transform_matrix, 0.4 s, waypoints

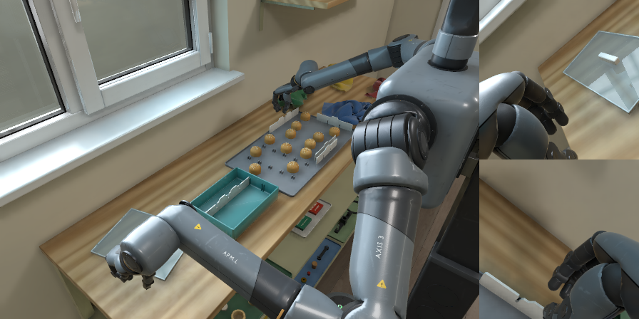R 675 -407 88, 0 -1 -100, 100 1 0, 15, tips 17 31 124, 25 63 125, 6 62 125, -13 41 66. L 399 540 168, 0 0 -100, -100 0 0, 29, tips 17 -24 123, 26 -70 125, 6 -70 124, -13 -40 67. Base. Camera -57 740 801, 52 -62 -59, -77 -64 -1
right matrix: -0.007 1.000 0.004 0.675 1.000 0.007 -0.008 -0.407 -0.008 0.004 -1.000 0.088; gripper: 0.015; thumb: 0.017 0.031 0.124; index: 0.025 0.063 0.125; middle: 0.006 0.062 0.125; ring: -0.013 0.041 0.066
left matrix: 0.000 -1.000 0.000 0.399 -1.000 0.000 0.000 0.540 0.000 0.000 -1.000 0.168; gripper: 0.029; thumb: 0.017 -0.024 0.123; index: 0.026 -0.070 0.125; middle: 0.006 -0.070 0.124; ring: -0.013 -0.040 0.067
base: 0.000 0.000 0.000

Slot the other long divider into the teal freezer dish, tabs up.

right matrix: 0.014 1.000 0.000 0.673 1.000 -0.014 -0.007 -0.407 -0.007 0.000 -1.000 0.046; thumb: 0.017 0.030 0.124; index: 0.025 0.062 0.125
left index: 0.026 -0.070 0.124; middle: 0.006 -0.069 0.124
